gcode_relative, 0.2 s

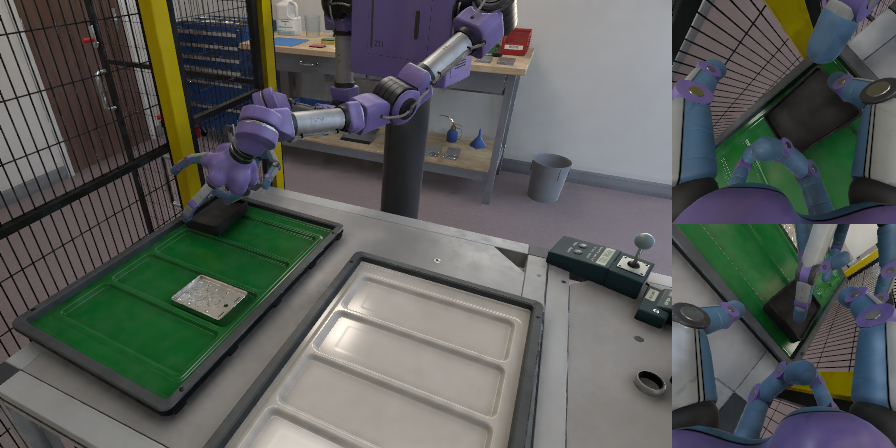R 629 -170 918, 78 30 -55, 36 -93 0, 118, tips 0 -82 179, 105 0 179, 0 55 179, 26 0 113. L 773 -113 935, 16 -60 -78, -97 -25 -1, 151, tips 0 90 179, 110 0 179, 0 -80 179, 26 0 113. Camera 1326 718 1464, -67 -52 -53, -61 79 0

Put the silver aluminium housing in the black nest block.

T1 G91 G1 X0.0 Y0.0 Z0.0 A0.0 B0.0 C0.0 S117.9
T2 G91 G1 X24.8 Y10.0 Z7.4 A-0.3 B-0.8 C7.1 S150.8
